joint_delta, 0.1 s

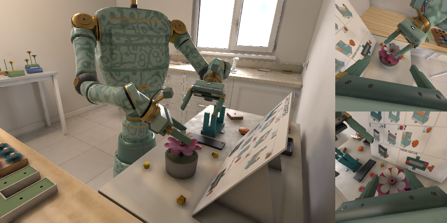R joints 47 9 -28 62 -133 76 -78, 611 -37 989, 29 75 -59, 93 -36 0, 70. L joints 41 22 -35 92 -137 71 -47, 561 49 1040, 40 -71 -58, -87 -49 0, 110. Torso joints 422. Base. Camera 1053 -338 1281, -82 44 -38, 46 89 2

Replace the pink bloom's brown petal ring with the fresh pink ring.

R498499500496502497496499 B500500500
